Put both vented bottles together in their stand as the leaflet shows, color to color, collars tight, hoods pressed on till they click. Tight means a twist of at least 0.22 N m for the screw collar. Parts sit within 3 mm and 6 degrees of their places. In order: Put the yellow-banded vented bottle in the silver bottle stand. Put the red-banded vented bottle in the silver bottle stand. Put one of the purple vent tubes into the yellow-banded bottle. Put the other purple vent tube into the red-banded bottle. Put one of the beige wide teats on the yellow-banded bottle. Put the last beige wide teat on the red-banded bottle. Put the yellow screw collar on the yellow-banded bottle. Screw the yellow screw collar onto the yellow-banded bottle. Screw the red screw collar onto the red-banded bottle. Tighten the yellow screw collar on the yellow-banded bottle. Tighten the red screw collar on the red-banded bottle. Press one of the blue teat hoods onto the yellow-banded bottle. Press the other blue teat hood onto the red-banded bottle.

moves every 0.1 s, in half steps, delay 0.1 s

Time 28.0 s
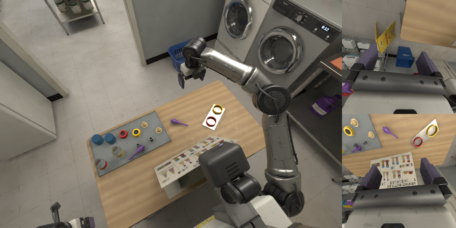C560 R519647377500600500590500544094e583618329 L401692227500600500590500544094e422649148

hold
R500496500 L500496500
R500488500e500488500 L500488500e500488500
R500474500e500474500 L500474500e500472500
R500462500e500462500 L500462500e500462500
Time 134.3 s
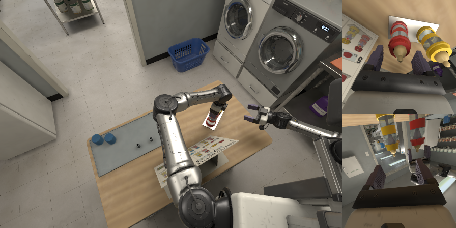C560 R604712370417520552447500415074e691678285 L560706372500600500554500584069e489639337

R475554516514532517500 L536456557500468500500
R461558528509524512500 L546476569500464500500
R446560540506514507500 L544486570500464500500
R433548553 L541496566500468500500
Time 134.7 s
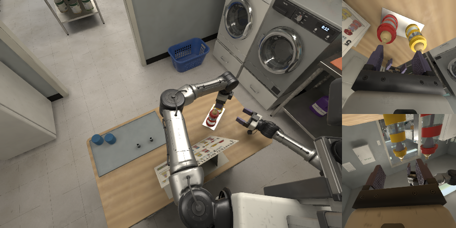C560 R598723374427507568432500427074e674700278 L568697383500600500534500594069e502637340

R431534556 L535506557500472500500
R445518546500500502500 L526518539502480500500
R462510532 L514524523502486500500
R476504520 L506524509
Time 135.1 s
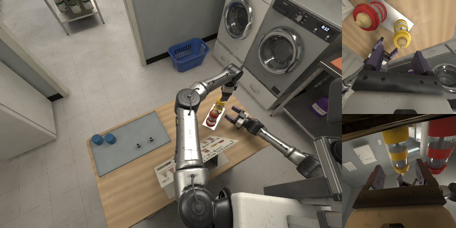C560 R586730383428505569431500428074e660702285 L574698393500600500517500599069e513640340

R485500514 L502520501
R490500511 L500512500
R493502506 L500508500
hold
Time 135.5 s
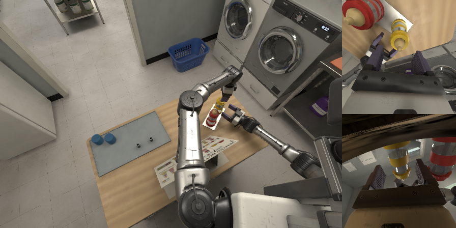C560 R583730387428505569431500428074e655702288 L574702394500600500514500599069e515642340

hold
hold
R486500512 L500520502e506502499
R471502526 L500538502
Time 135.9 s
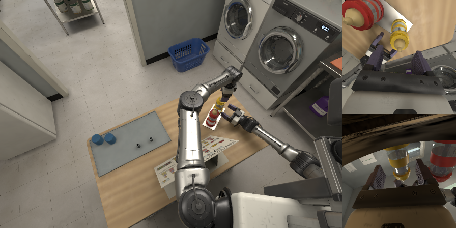C560 R582731388428505569431500428074e654702289 L574704395500600500514500599069e515642340

R461502534 L498550500
R461502534500500498500 L498550500
R468502530 L500546500
R475500525 L500536500
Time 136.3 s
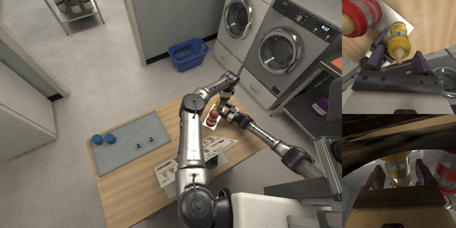C560 R574731395428505569431500427074e643699295 L574714395500600500514500599069e518648339

R487502513 L500520500
hold
hold
R500500500500500500460 L500500500500500500460
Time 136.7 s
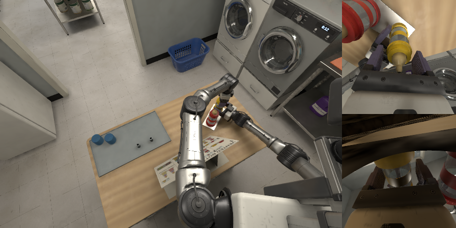C560 R572731396428506569431500428074e640698297 L574716395500600500514500599069e518650339

R500500500500500500460 L500500500500500502460
R500500500500500500460 L500500500500500500460
R500500500500500500460 L500500500500500500500
R500500500500500500460 L498500500500500500460
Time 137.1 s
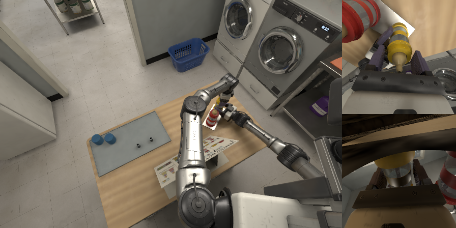C560 R572731396428506569431500428056e640698297 L574716395500600500514500599055e518650339

R498500500500500500490 L500500500500500500460
R498500500500500500490 L500500500500500500490
R498500500500500500490 L500500500500500500490
L500500500500500500490
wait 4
L502500500500544500500
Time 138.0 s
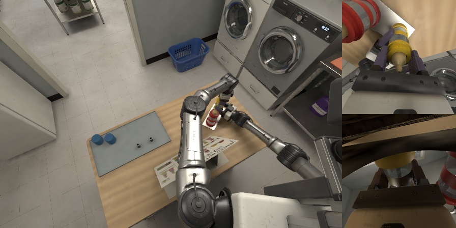C560 R572731396428506569431500428055e640698297 L574716395500600500514500599051e518650339

L502500500500588500500
L502500500500608500500e500496500
L500500500500610500500
L500500502500610500500
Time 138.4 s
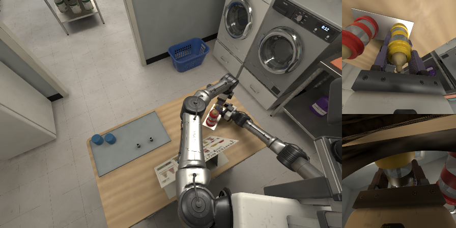C560 R572731397428506569431500428055e640698297 L574717395500600500568500574051e518649339

L502500501500610500500
L502500501500612500500e502496500
R500500498 L502500500500612498500
L502500500500610498500
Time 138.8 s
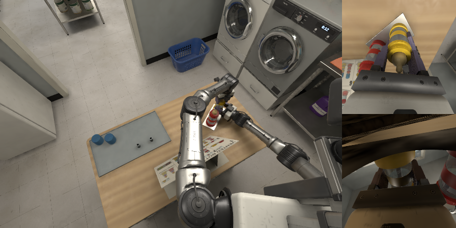C560 R572731397428506569431499428055e640698297 L574717395500600500600500502051e518649339

L502500501500610500500e501498498
L502500501500610500500
L502500501500610500500
L500500500500610498500e498498500
